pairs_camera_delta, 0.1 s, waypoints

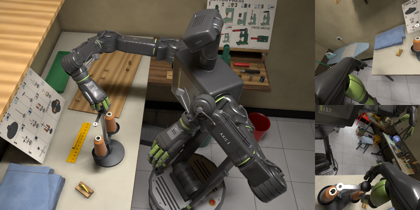R -238 9 1255, -3 66 75, 78 48 -39, 36, tips 15 21 124, 23 72 125, 6 72 125, -10 41 65, -21 39 59. L 30 156 1012, -2 65 76, 89 -33 31, 96, tips 15 12 123, 21 -106 124, 4 -106 125, -13 -107 122, -28 -104 102. Base. Camera 1311, 2 -66 -75

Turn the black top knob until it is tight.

R: position x=+1 y=+2 z=+0 rotation rx=+1.0 ry=-18.5 rz=-21.1 grip=-12 thumb thumb_x=+0 thumb_y=+7 thumb_z=+0 index index_x=+0 index_y=-6 index_z=+0 middle middle_x=+0 middle_y=-7 middle_z=+0 ring ring_x=+0 ring_y=-1 ring_z=+1 little little_x=+0 little_y=+0 little_z=+0 | L: position x=+1 y=+0 z=+0 rotation rx=-0.5 ry=-0.1 rz=+0.0 | base forward=+0 left=+0 turn_left=+0.0
